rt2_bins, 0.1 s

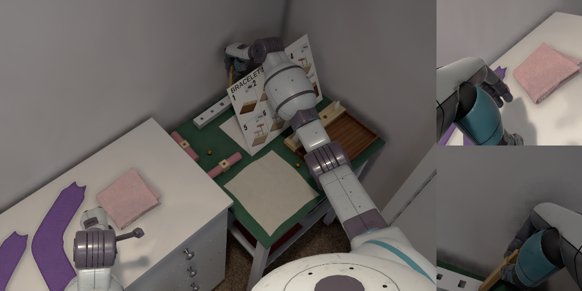R 975 -431 182, 11 8 -99, 99 8 12, 0, tips 21 42 153, 24 71 155, 9 54 81. L 561 241 265, -1 0 -100, -100 0 1, 60, tips 21 -18 153, 30 -98 154, 6 -98 154. Base. Camera 42 192 1364, 47 -28 -83, -51 -86 0

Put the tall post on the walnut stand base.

0 128 130 140 128 128 128 255 128 128 128 128 128 128 128 128 128 128 128 128 128 128 128 126 128 128 128 128 128 128 128 128 128 128 128 128
